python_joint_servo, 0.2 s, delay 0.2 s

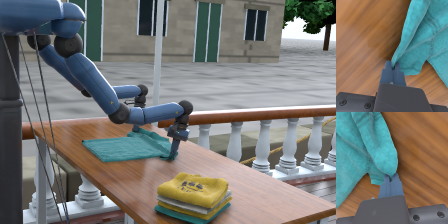R joints 9 32 68 5 -109 -53, 581 -274 38, -15 11 -98, 70 -69 -18, 3. L joints 0 41 52 4 -101 -53, 630 203 37, -15 -6 -99, -79 -59 16, 4. Torso joints 666. Base. Camera -476 -1854 612, 53 83 -20, 85 -53 6
right.servo_j([0.155, 0.551, 1.189, 0.094, -1.902, -0.924])
right.gripper.move(0.003)
left.servo_j([0.003, 0.710, 0.910, 0.065, -1.770, -0.923])
left.gripper.move(0.004)
torso.move(0.666)
base.move(0.000, 0.000, 0.000)

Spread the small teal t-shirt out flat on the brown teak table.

right.servo_j([0.177, 0.595, 1.068, 0.113, -1.878, -1.081])
right.gripper.move(0.000)
left.servo_j([0.022, 0.774, 0.748, 0.081, -1.718, -1.108])
left.gripper.move(0.007)
